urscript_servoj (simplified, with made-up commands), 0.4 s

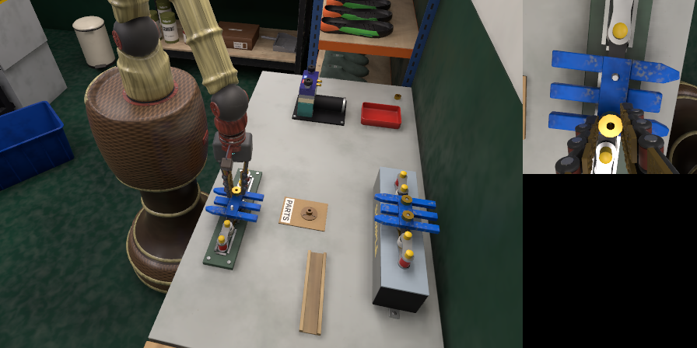R joints 42 8 39 100 0 32 -137, 389 -325 889, 0 0 -100, -100 -9 0, 23. Torso joints 222. Base. Camera 562 -970 1623, -11 69 -72, 99 16 0
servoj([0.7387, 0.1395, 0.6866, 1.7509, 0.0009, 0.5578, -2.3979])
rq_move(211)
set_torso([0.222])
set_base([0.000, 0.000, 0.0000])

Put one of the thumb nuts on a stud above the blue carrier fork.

servoj([0.7431, 0.1496, 0.6918, 1.7464, 0.0138, 0.5455, -2.1086])
rq_move(255)
set_base([0.000, 0.000, 0.0001])
